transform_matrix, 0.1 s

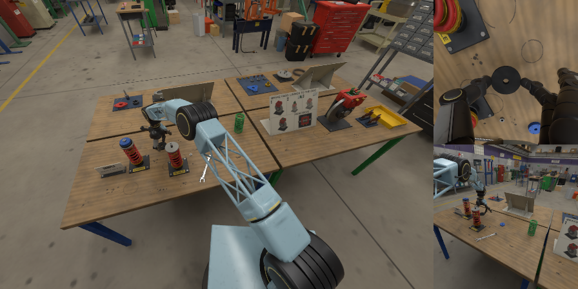R 724 628 83, 1 7 -100, 100 -8 0, 59, tips 0 -41 176, 30 109 169, 0 41 178, -30 108 170. Camera 17 208 935, 65 3 -76, 5 -100 0
matrix: 0.081 0.997 0.008 0.724 0.994 -0.081 0.074 0.628 0.074 0.002 -0.997 0.083; gripper: 0.059; thumb: 0.000 -0.041 0.176; index: 0.030 0.109 0.169; middle: 0.000 0.041 0.178; ring: -0.030 0.108 0.170

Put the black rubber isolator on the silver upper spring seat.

matrix: -0.093 0.996 -0.004 0.721 0.994 0.093 0.065 0.622 0.065 0.002 -0.998 0.122; gripper: 0.045; thumb: 0.000 -0.036 0.175; index: 0.030 0.108 0.169; middle: 0.000 0.033 0.177; ring: -0.030 0.107 0.170
